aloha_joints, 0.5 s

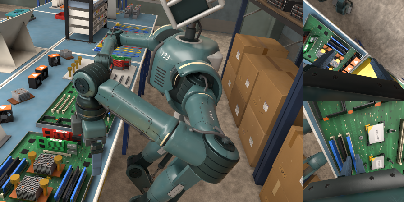R joints 78 41 -90 124 -102 88 5, 347 -122 44, 0 0 -100, 98 -21 0, 14. L joints 103 85 -82 114 -80 108 -134, 351 408 219, 0 0 -100, -26 97 0, 110. Torso joints 368. Base. Camera 312 913 679, -16 -85 -50, -99 12 12
[1.792, 1.477, -1.430, 1.981, -1.398, 1.892, -2.346, 1.00, 1.362, 0.720, -1.575, 2.170, -1.785, 1.537, 0.090, 0.12, 0.368, 0.000, 0.000, 0.000]

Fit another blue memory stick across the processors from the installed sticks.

[1.791, 1.477, -1.430, 1.981, -1.398, 1.891, -2.346, 1.00, 1.398, 1.020, -1.517, 2.272, -1.703, 1.553, -0.113, 0.18, 0.368, 0.000, 0.000, 0.000]
